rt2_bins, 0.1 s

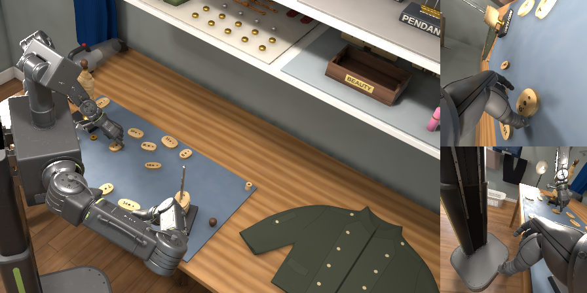R 273 -115 109, -41 -13 -90, -30 95 0, 43, tips 12 1 104, 13 77 105, 6 37 62, -8 34 55, -18 33 50. L 329 389 46, 30 21 -93, -58 82 0, 42, tips 12 -2 105, 13 -76 105, 5 -37 62, -8 -33 55, -18 -33 50. Base. Camera 17 -1170 1596, 32 64 -70, 93 -35 11

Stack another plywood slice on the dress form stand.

0 128 128 128 128 128 128 119 128 128 128 128 128 128 128 128 128 128 128 128 128 128 128 128 128 124 128 128 128 122 128 128 128 128 128 128 128 128 128 128 128 128 128 128 128 128 128 128
